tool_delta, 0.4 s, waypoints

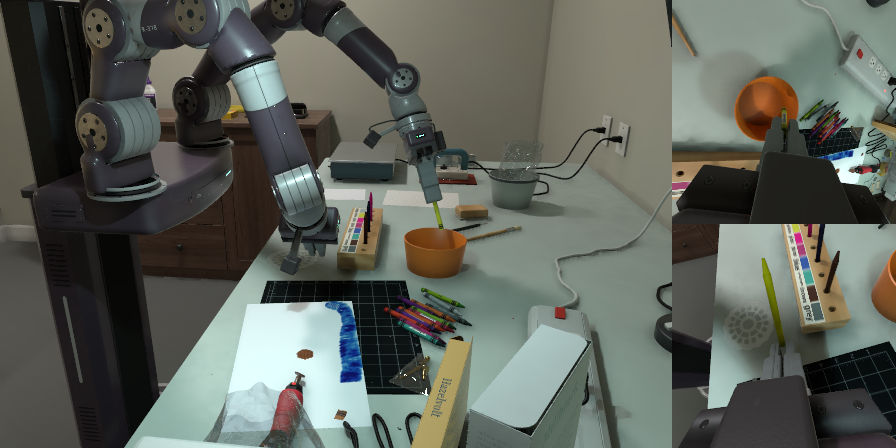R -37 378 920, 9 70 71, 99 1 -13, 7. L 181 299 980, 24 89 -39, -6 -39 -92, 8. Base. Camera 442, 0 34 94, 100 1 0

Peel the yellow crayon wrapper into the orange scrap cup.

R500501500500500500499 L483480542500500500516 B500500500
